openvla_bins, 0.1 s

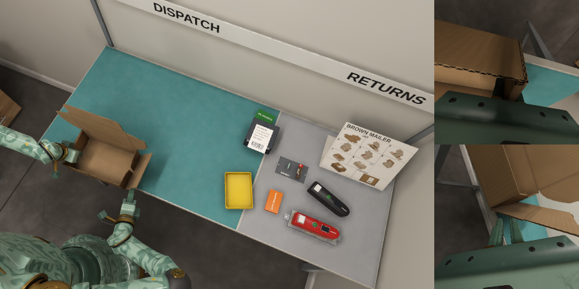R -337 190 1193, -4 -68 74, 31 -71 -63, 15. L -580 36 1265, 9 5 99, -94 -33 10, 9. Base. Camera 1235, 5 -37 -93

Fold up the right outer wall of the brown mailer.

125 121 124 128 128 128 67 128 128 128 128 128 128 0 128 128 128
